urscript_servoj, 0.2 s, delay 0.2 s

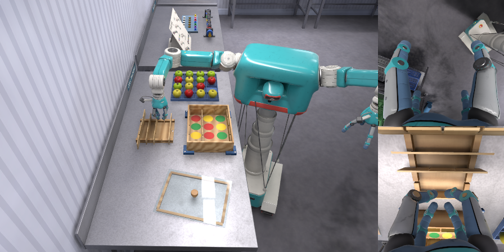R joints 53 88 -44 88 -84 93 39, 445 -528 115, 1 3 -100, -90 43 0, 22, tips 0 -18 123, 18 0 123, 0 18 123, -18 0 123. L joints 109 79 -82 85 -68 105 -59, 467 388 295, 1 0 -100, 0 -100 0, 126, tips 0 73 123, 73 0 123, 0 -73 123, -73 0 123. Torso joints 394. Base. Camera 1463 4 1067, -70 -26 -67, -34 94 0
servoj([0.9309, 1.5413, -0.7691, 1.5312, -1.4646, 1.6229, 0.6791]) # right
rq_move(210) # right
set_thumb([0.000, -0.018, 0.123]) # right
set_index([0.018, 0.000, 0.123]) # right
set_middle([0.000, 0.018, 0.123]) # right
set_ring([-0.018, 0.000, 0.123]) # right
servoj([1.9098, 1.3831, -1.4378, 1.4880, -1.1782, 1.8253, -1.0293]) # left
rq_move(0) # left
set_thumb([0.000, 0.073, 0.123]) # left
set_index([0.073, 0.000, 0.123]) # left
set_middle([0.000, -0.073, 0.123]) # left
set_ring([-0.073, 0.000, 0.123]) # left
set_torso([0.394])
set_base([0.000, 0.000, 0.0000])

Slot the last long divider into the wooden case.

servoj([1.0276, 1.4163, -0.8136, 1.0652, -1.5834, 1.6633, 0.3351]) # right
servoj([1.9097, 1.3822, -1.4381, 1.4869, -1.1784, 1.8256, -1.0299]) # left
